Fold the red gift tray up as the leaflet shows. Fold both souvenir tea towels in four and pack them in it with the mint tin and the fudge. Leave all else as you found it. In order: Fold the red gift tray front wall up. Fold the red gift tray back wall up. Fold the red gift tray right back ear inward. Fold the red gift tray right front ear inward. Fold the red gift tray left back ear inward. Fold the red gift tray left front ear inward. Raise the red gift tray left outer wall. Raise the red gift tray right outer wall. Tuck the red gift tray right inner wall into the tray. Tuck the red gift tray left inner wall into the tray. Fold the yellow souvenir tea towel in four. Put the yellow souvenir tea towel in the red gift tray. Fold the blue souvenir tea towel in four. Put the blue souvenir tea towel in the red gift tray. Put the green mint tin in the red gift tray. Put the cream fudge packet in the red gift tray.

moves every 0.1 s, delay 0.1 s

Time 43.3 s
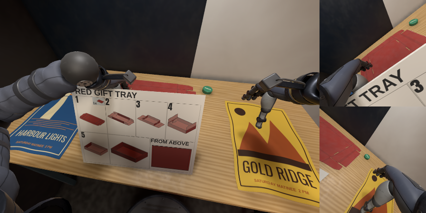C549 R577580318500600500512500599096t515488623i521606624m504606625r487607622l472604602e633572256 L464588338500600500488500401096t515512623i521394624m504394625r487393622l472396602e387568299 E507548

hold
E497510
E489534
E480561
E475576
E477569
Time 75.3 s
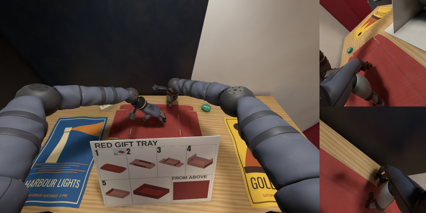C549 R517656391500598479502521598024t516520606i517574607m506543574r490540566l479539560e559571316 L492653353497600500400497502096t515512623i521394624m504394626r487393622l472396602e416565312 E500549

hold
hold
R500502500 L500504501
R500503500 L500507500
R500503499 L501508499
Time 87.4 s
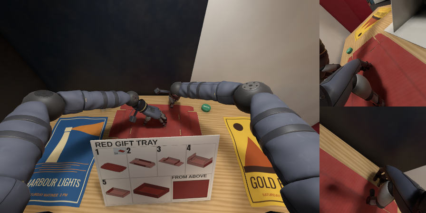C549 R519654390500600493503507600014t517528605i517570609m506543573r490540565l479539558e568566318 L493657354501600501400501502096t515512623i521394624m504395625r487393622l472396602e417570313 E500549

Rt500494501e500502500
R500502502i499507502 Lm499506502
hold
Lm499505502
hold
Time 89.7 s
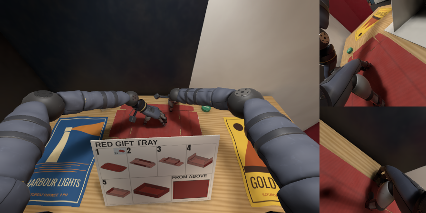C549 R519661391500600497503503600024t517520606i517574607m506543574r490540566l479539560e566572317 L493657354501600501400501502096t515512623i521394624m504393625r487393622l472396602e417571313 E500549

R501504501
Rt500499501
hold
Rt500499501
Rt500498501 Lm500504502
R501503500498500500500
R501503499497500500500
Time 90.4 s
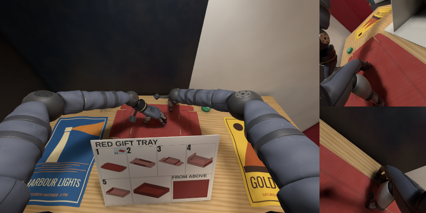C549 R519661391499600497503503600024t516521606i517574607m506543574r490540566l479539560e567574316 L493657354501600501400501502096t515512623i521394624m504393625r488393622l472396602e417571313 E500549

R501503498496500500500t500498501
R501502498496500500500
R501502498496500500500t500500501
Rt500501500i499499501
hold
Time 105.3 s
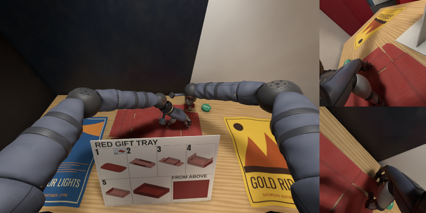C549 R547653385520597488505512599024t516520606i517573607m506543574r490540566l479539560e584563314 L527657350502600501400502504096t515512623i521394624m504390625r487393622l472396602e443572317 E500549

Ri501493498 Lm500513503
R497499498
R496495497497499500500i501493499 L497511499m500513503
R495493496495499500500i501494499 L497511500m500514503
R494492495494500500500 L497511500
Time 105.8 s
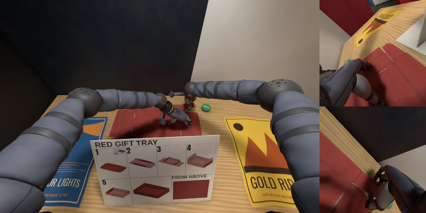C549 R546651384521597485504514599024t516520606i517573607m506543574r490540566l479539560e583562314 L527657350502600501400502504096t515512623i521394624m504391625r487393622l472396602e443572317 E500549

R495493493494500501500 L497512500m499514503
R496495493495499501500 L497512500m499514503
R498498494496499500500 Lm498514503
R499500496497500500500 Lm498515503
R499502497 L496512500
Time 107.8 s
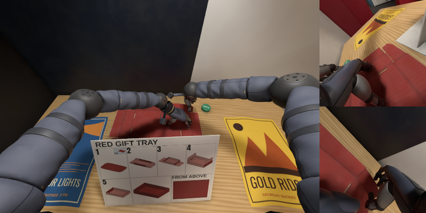C549 R544646377520597487504513599023t516520606i517572607m506543574r490540566l479539560e588557313 L528657351502600501400502505096t515509623i521394624m504393625r487393622l472396602e444573317 E500549

R501505508499500501500i500497500 L495511501m498515503
R501504509i500498500 Lt501498501
R501502510499500502500i500498500 L495511500
R501498512500500503500
R502496514500500503500i500501500 L495510500
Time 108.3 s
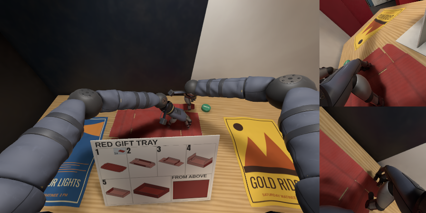C549 R544646381518597486504514599022t516520606i517570607m506543574r490540566l479539560e587558314 L528657350502600501400502505096t516508624i521394624m503394625r487393622l472396602e444573317 E500549

R503495515500500504500i499503500 Lt501500500
R502497511i499504500
R501499506 Lm500515502
Ri500501500
hold
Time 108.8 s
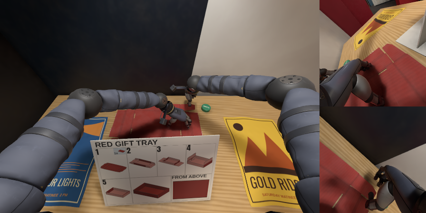C549 R545644385514598486504514599024t516520606i516574607m506543574r490540566l479539560e587559314 L528657350502600501400502505096t516508624i521394624m503394625r487393622l472396602e444572317 E500549

hold
L495510500
R500501501
R500501500 Lt500500499
Lm500515502
R499501501 Lt499500500
Lt499503500
Lt499504500m500514502
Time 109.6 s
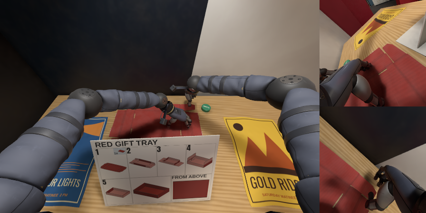C549 R545644385514598486504514599024t516520606i516574607m506543574r490540566l479539560e587558314 L528657350502600501400502504096t516508623i521394624m504394625r487393622l472396602e444572317 E500549

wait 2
Lm500514502
L495509500
L496504500
L496496499
L487485501m501512501
L476476504500499503500m501502500
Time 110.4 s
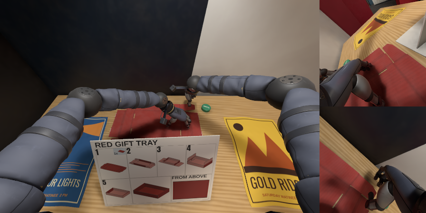C549 R545644385514598486504514599024t516520606i517574607m506543574r490540566l479539560e587558313 L527656349500600500400500504096t515512623i521394624m504403627r487393622l472396602e443571317 E500549

L470480509499494503500m500490499e478474502
L470490513498487504500m500487498e484478501
L472496517498484504500e484487499
L473498517498484504500m500495499e483495498
L472497517498484504500e484496498
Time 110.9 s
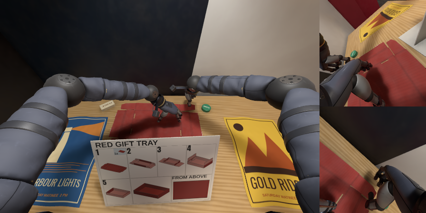C549 R545644385514598486504514599024t516520606i517574607m506543574r490540566l479539560e587558313 L513648355494600498401494489096t515512623i521394624m504395625r487393622l472396602e434560318 E500549

L472496517499483504500e488491499
L472497517499483505500
L472497517498484504500
L472497517498484504500
L471497517499484504500
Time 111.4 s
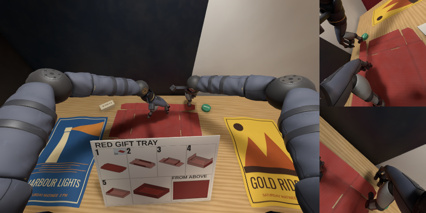C549 R545644385514598486504514599024t516520606i517574607m506543574r490540566l479539560e587558313 L497646364488599492410486459096t515512623i521394624m504394625r487393622l472396602e427556317 E500549

R500500500 L472497517499484504500e493493499
L472497517498483504500e493498499
Re500501500 L472497517498483504500e492501498
L473497516499485504500e494500499
L481503512499490503500
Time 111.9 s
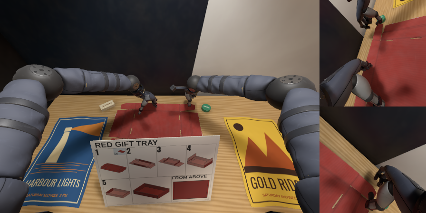C549 R545644385514598486504514599024t516520606i517574607m506543574r490540566l479539560e587559313 L482645373485598484428478434096t515512623i521394624m504394625r487393622l472396602e423553316 E500549

L489508509
L494511506
L495511506
L497508504
hold
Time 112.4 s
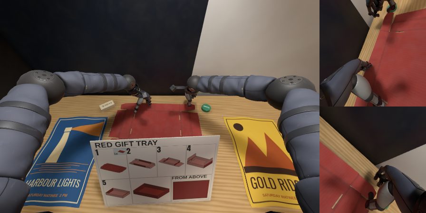C549 R545644385514598486504514599024t516520606i517574607m506543574r490540566l479539560e587559313 L475648378484597482435476428096t515512623i521394624m504394625r487393622l472396602e423557316 E500549

hold
hold
hold
R499500499499499500500
R498501497498497499500
R497501494498494498500
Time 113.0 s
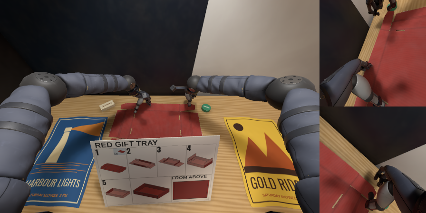C549 R545644385514598485502515599024t516520606i516574607m506543574r490540566l479539560e587559313 L475649378484597482435476428096t515512623i521394624m504394625r487393622l472396602e423558316 E500549

R496502491497491496500
R495502489495488495500e496495502
R493502487494486495500
R491502485493483495500
R491504482492480494500
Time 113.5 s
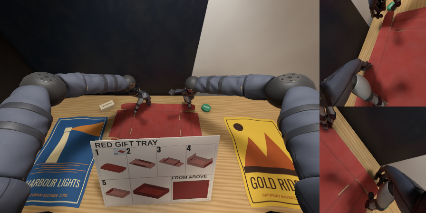C549 R543645380524595482486522597024t516520606i517574607m506543574r490540566l479539560e586557313 L475649378484597482435476428096t515512623i521394624m504394625r487393622l472396602e423558316 E500549

R491503481492477493500
R491503480491475493500
R490502478491473493500e495494502
R490502477490471493500e496494501
R491502476490469494500e496497502
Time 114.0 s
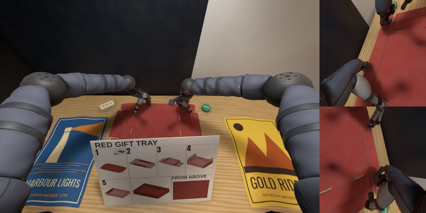C549 R539647369544588482451540578024t516520606i517574607m506543574r490540566l479539560e584556314 L475649378484597482435476428096t515512623i521394624m504394625r487393622l472396602e423558316 E500549

R491502476490468494500e495496502
R491500476490466495500e495495502
R491500475489465496500e495497502
R491501475489464497500e495496502
R491501476490464498500e495496502
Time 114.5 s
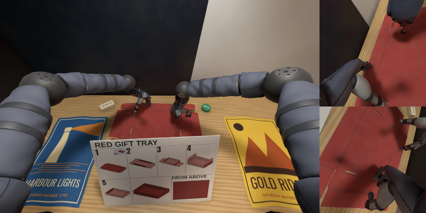C549 R534647357559581499423557528024t516520606i517574607m506543574r490540566l479539560e582554315 L475649379484597482435476428096t515512623i521394624m504394625r487393622l472396602e423558316 E500549

R491500477490464499500e496497502
R490500476490464500500e496497502
R490500476490464501500e495496501 Le501498500
R491500477490465502500e496496501 Le500499500
R491500478491467503500e496497501
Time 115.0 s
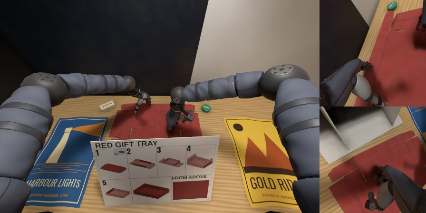C549 R528648343550583525429556458024t516520606i517574607m506543574r490540566l479539560e579552316 L475650378484597482435476428096t515512623i521394624m504394625r487393622l472396602e423558316 E500549

R491499479491469505500e497496501 Le500498500
R491499479491470505500e495495501
R492500480492472505500e496499501
R492499482493475505500e496498501
R493499483493477506500e496498501
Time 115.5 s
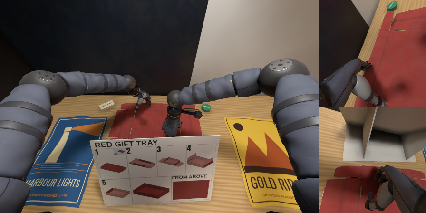C549 R522647333526591533461541418024t516520606i517574607m506543574r490540566l479539560e577549316 L475649378484597482435476428096t515512623i521394624m504394625r487393622l472396602e424557316 E500549

R494499484494479506500e499497500
R495499486495482505500e499497500
R496499488496485504500e499499500
R496499490496488503500e499499500
R497500492497491503500e499498500
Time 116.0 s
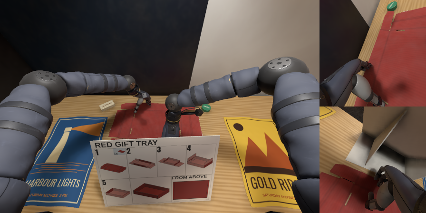C549 R519647325507595530486531406024t516520606i517574607m506543574r490540566l479539560e576548316 L475649379484597482435476428096t515512623i521394624m504394625r487393622l472396602e424557316 E500549

R498500495498495502500
R499500497499497501500
hold
hold
hold
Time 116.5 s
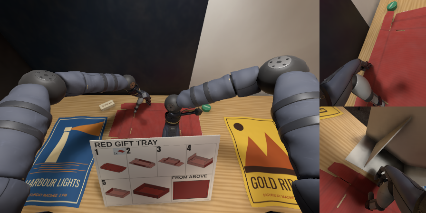C549 R518646323501596528495528404024t516520606i517574607m506543574r490540566l479539560e575547317 L475648378484597482435476428096t515512623i521394624m504394625r487393622l472396602e423557316 E500549

hold
R500499500
R501498499
hold
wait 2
R500510499
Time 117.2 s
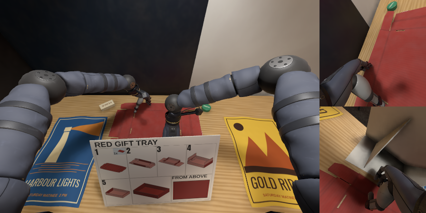C549 R518646322501596528495528404024t516520606i517574607m506543574r490540566l479539560e576547316 L475648378484597482435476428096t515512623i521394624m504394625r487393622l472396602e423557316 E500549

R500519498e499518502
R500524498e501525500
R500522499
R500516499
R499509499
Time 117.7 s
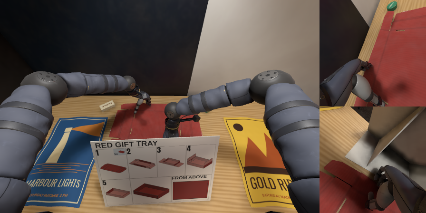C549 R518657322502596527495527404024t516520606i517574607m506543574r490540566l479539560e575557317 L475650378484597482435476428096t515512623i521394624m504394625r487393622l472396602e424558316 E500549

R500506499
R500505499
R500503500
hold
hold
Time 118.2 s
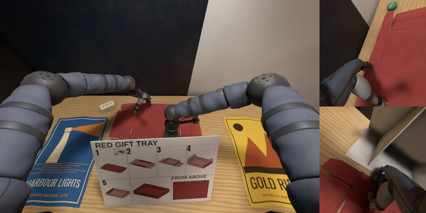C549 R518660322501596528495528404024t516520606i517574607m506543574r490540566l479539560e575559317 L475650378484597482435476428096t515512623i521394624m504394625r487393622l472396602e424557316 E500549

hold
R501501498 L500502500
R502501497 L500504500
L500504500
Ri500501501 L500503500
L500503500
